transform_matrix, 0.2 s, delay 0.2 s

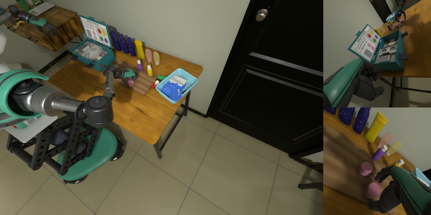R 505 -310 758, 1 0 -100, 99 -15 1, 55, tips 15 12 124, 23 82 125, 7 82 125, -10 40 66, -21 39 60. L 544 410 900, 9 -15 -99, -49 86 -17, 22, tips 15 -29 125, 21 -65 125, 4 -65 125, -13 -66 122, -28 -68 109. Base. Camera 31 -874 1528, 42 30 -86, 47 -88 -7
right matrix: 0.148 0.989 0.006 0.505 0.989 -0.148 0.002 -0.310 0.002 0.006 -1.000 0.758; gripper: 0.055; thumb: 0.015 0.012 0.124; index: 0.023 0.082 0.125; middle: 0.007 0.082 0.125; ring: -0.010 0.040 0.066; little: -0.021 0.039 0.060
left matrix: -0.867 -0.490 0.086 0.544 -0.498 0.855 -0.146 0.410 -0.002 -0.170 -0.985 0.900; gripper: 0.022; thumb: 0.015 -0.029 0.125; index: 0.021 -0.065 0.125; middle: 0.004 -0.065 0.125; ring: -0.013 -0.066 0.122; little: -0.028 -0.068 0.109
base: 0.000 0.000 0.000

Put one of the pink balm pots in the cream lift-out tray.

right matrix: 0.154 0.988 0.006 0.505 0.988 -0.154 0.002 -0.310 0.003 0.006 -1.000 0.745; gripper: 0.056; middle: 0.006 0.083 0.125
left middle: 0.004 -0.065 0.126; ring: -0.013 -0.065 0.122
